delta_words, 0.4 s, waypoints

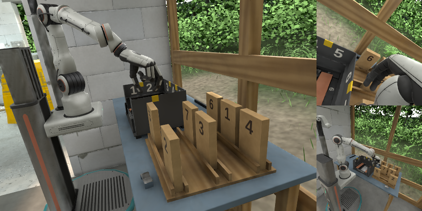R -73 210 880, 6 100 1, 100 -6 -5, 43, tips 21 34 176, 34 98 178, 9 99 178, -14 57 94, -30 56 84. Base. Camera 475, -4 32 95, 99 11 0

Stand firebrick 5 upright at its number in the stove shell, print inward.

R right 10 down 22 near 76 ccw 16 tipright 6 close 1t500500500i500500500m500500500r500500500l500500499 B500500500
